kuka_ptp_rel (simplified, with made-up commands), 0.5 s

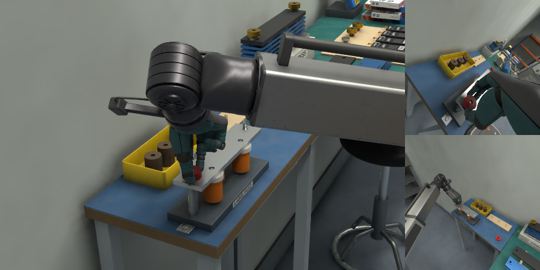R joints -47 101 212 -37 -108 95, 584 413 98, 0 0 -100, 54 -84 0, 22, tips 12 28 121, 23 65 123, 6 65 122, -8 28 64, -17 31 56. Torso joints 465. Base. Camera -23 962 575, 65 -61 -45, -70 -71 -4

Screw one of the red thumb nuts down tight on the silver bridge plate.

PTP_REL {A1 -0.14, A2 -0.10, A3 2.1, A4 -0.36, A5 -0.83, A6 1.09}
GRIP(9.8)
SET_thumb({thumb_x -3.1, thumb_y -20.2, thumb_z 8.5})
SET_index({index_x 1.1, index_y 11.4, index_z 2.6})
SET_middle({middle_x 0.0, middle_y 10.9, middle_z 4.4})
SET_little({little_x 0.5, little_y 0.0, little_z 1.1})
